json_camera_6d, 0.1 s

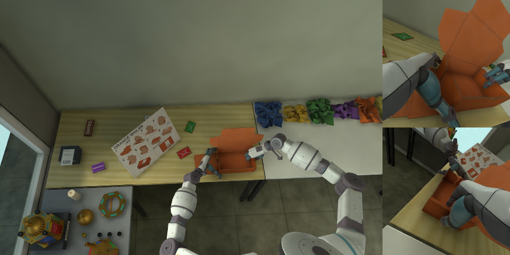R 409 216 1843, -4 49 87, -100 5 -8, 13, tips 21 35 154, 23 80 155, 9 56 98. L 193 242 1862, 86 15 48, 11 88 -47, 119, tips 22 42 132, 30 -157 132, 6 -158 134. Base. Camera 2578, -1 -47 -88
{"right": {"position": [0.409, 0.216, 1.843], "rotation": [0.080, 0.871, -0.485, -0.996, 0.049, -0.077], "gripper": 0.013, "thumb": [0.021, 0.035, 0.154], "index": [0.023, 0.080, 0.155], "middle": [0.009, 0.056, 0.098]}, "left": {"position": [0.193, 0.242, 1.862], "rotation": [0.493, -0.455, -0.742, 0.108, 0.878, -0.466], "gripper": 0.119, "thumb": [0.022, 0.042, 0.132], "index": [0.030, -0.157, 0.132], "middle": [0.006, -0.158, 0.134]}, "base": [0.000, 0.000, 0.000]}

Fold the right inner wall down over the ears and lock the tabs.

{"right": {"position": [0.410, 0.217, 1.845], "rotation": [0.080, 0.869, -0.488, -0.996, 0.047, -0.078], "gripper": 0.004, "thumb": [0.022, 0.044, 0.152], "index": [0.024, 0.073, 0.153], "middle": [0.009, 0.055, 0.094]}, "left": {"position": [0.193, 0.241, 1.862], "rotation": [0.494, -0.454, -0.742, 0.108, 0.878, -0.466], "gripper": 0.119, "thumb": [0.022, 0.042, 0.131], "index": [0.030, -0.158, 0.133], "middle": [0.006, -0.158, 0.134]}, "base": [0.000, 0.000, 0.000]}
